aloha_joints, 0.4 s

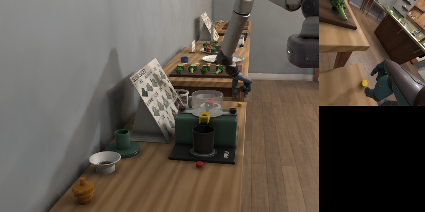R joints 47 79 2 76 120 -47 -34, 329 -431 59, 0 0 -100, -78 -63 0, 23, tips 15 20 124, 15 74 125, 6 43 74, -10 40 66, -21 39 60. Torso joints 841. Base. Camera 275 1449 603, 23 -92 -30, -97 -24 -3
[0.813, 1.375, 0.038, 1.335, 2.100, -0.815, -0.600, 0.24, 0.015, 0.020, 0.124, 0.015, 0.074, 0.125, 0.006, 0.043, 0.074, -0.010, 0.040, 0.066, -0.021, 0.039, 0.060, 0.841, 0.000, 0.000, 0.000]

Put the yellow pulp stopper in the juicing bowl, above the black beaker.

[0.811, 1.423, 0.037, 1.293, 2.096, -0.812, -0.593, 0.24, 0.014, 0.019, 0.124, 0.015, 0.074, 0.125, 0.006, 0.044, 0.075, -0.009, 0.040, 0.066, -0.021, 0.039, 0.060, 0.841, 0.000, 0.000, 0.000]
